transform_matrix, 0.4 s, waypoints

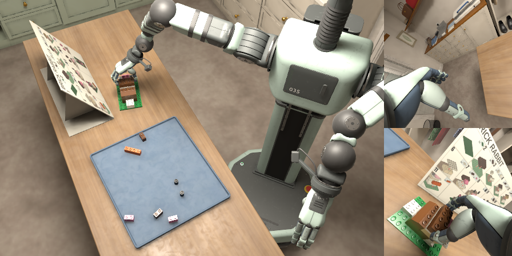R 125 -700 89, 2 1 -100, 60 -80 0, 62, tips 13 1 104, 20 75 105, 6 76 105, -9 36 47. L 571 91 390, 0 0 -100, -100 0 0, 81, tips 13 10 103, 18 -89 104, 3 -89 105, -11 -90 102. Base. Camera 996 -12 1280, -53 -23 -82, -41 91 0
right matrix: 0.803 0.596 0.015 0.125 0.596 -0.803 0.009 -0.700 0.018 0.002 -1.000 0.089; gripper: 0.062; thumb: 0.013 0.001 0.104; index: 0.020 0.075 0.105; middle: 0.006 0.076 0.105; ring: -0.009 0.036 0.047
left matrix: 0.001 -1.000 -0.003 0.571 -1.000 -0.001 0.001 0.091 -0.001 0.003 -1.000 0.390; gripper: 0.081; thumb: 0.013 0.010 0.103; index: 0.018 -0.089 0.104; middle: 0.003 -0.089 0.105; ring: -0.011 -0.090 0.102
base: 0.000 0.000 0.000

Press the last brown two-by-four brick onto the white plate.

right matrix: 0.803 0.596 0.015 0.126 0.596 -0.803 0.009 -0.700 0.018 0.002 -1.000 0.108; gripper: 0.079; thumb: 0.013 -0.007 0.104; index: 0.020 0.084 0.105; middle: 0.006 0.084 0.105; ring: -0.009 0.035 0.051
left matrix: 0.001 -1.000 -0.003 0.571 -1.000 -0.001 0.000 0.091 0.000 0.003 -1.000 0.390
